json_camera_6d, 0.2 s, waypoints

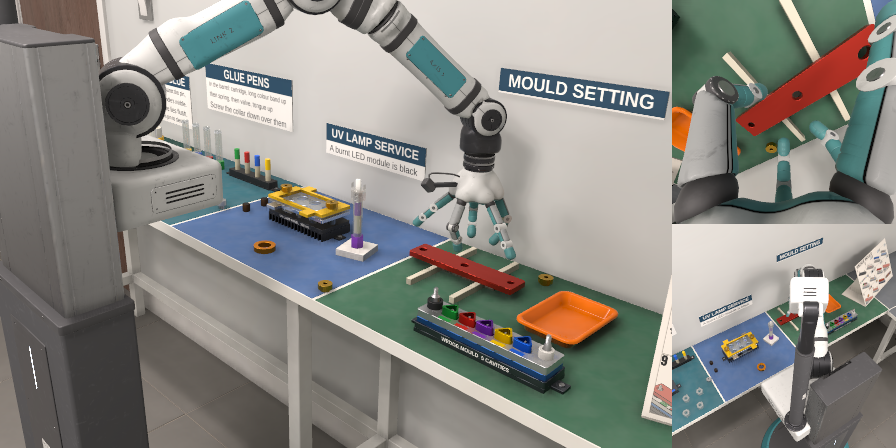R 273 31 1380, -1 93 37, 72 -25 65, 72, tips 0 -44 147, 112 -37 129, 26 35 147, -26 35 146, -113 -37 129. Base. Camera 633, 1 -93 -37
{"arm": {"position": [0.273, 0.031, 1.380], "rotation": [-0.692, -0.271, 0.669, 0.722, -0.246, 0.647], "gripper": 0.072, "thumb": [0.000, -0.044, 0.147], "index": [0.112, -0.037, 0.129], "middle": [0.026, 0.035, 0.147], "ring": [-0.026, 0.035, 0.146], "little": [-0.113, -0.037, 0.129]}, "base": [0.000, 0.000, 0.000]}

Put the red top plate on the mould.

{"arm": {"position": [0.269, 0.038, 1.407], "rotation": [-0.692, -0.276, 0.667, 0.722, -0.251, 0.645], "gripper": 0.071, "thumb": [0.000, -0.044, 0.146], "index": [0.112, -0.036, 0.129], "middle": [0.025, 0.035, 0.147], "ring": [-0.025, 0.035, 0.146], "little": [-0.112, -0.036, 0.130]}, "base": [0.000, 0.000, 0.000]}
